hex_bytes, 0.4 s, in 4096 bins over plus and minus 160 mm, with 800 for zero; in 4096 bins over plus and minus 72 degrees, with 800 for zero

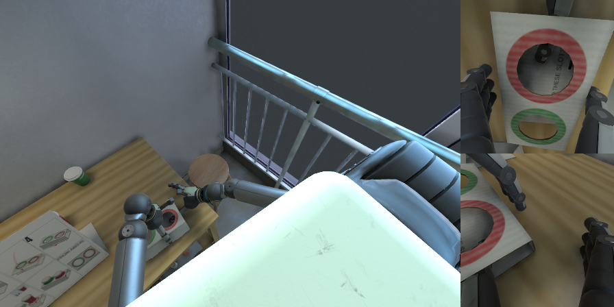R -255 815 306, -85 52 2, -6 -14 99, 126, tips 0 -77 145, 23 74 147, 0 74 147, -23 74 147. L -289 795 206, -2 100 3, 61 4 -79, 126, tips 0 81 142, 23 -71 147, 0 -72 147, -23 -71 147. Base. Camera 841, 0 82 58, 100 0 0

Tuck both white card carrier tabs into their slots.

80080080080080080010C80080D8048008008008008008008008008008007F980581E8057F61C08008127FD80085D8058008567F880086F804800800800
